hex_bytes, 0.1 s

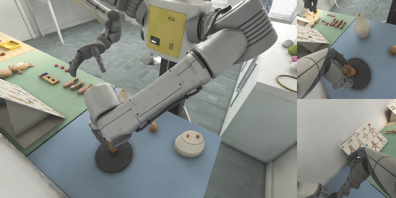R -228 351 529, 15 43 -89, -99 7 -14, 104, tips 9 -10 133, 25 112 135, 7 113 135, -11 113 131. L -107 491 298, 22 95 -24, 64 -32 -70, 44, tips 14 -21 134, 25 -81 135, 6 -80 135, -11 -81 132. Base. Camera 602, 4 68 73, 100 -5 0

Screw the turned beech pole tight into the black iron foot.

8008008008008008000008008008008008008008008008008008008008008008008067F880597D8077DE80680081980080081D806800816800800800800
